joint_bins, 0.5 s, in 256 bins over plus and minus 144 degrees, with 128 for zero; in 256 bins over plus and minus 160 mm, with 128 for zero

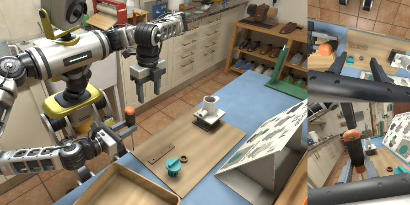R joints 48 45 -60 103 -39 41 -79, 422 -3 989, 0 100 -6, 100 0 0, 29. L joints 111 28 -89 95 109 -99 68, 423 86 1073, 0 1 -100, 3 100 1, 60. Torso joints 380. Base. Camera 881 -318 1494, -59 55 -60, 69 73 -1

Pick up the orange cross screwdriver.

128 128 128 128 128 128 128 45 129 116 129 118 129 128 132 140 128 128 128 128
